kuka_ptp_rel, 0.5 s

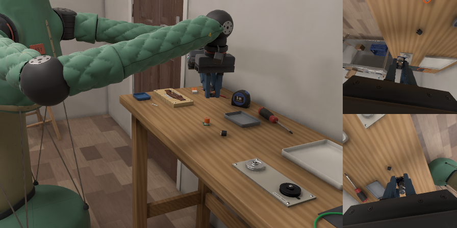R joints 87 34 -75 88 88 -102 -67, 869 -142 953, -2 3 -100, -86 -50 0, 21. L joints 82 26 -73 97 77 -62 10, 854 -118 968, 33 -58 -74, 87 49 -1, 18. Torso joints 526. Camera 1084 -1211 1288, -29 89 -35, 95 32 3

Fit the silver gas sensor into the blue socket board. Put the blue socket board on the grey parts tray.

R: GRIP(0.0)
L: PTP_REL {A1 -0.13, A2 0.01, A3 0.02, A4 -0.02, A5 0.02, A6 0.09, A7 -0.11}
L: GRIP(58.3)
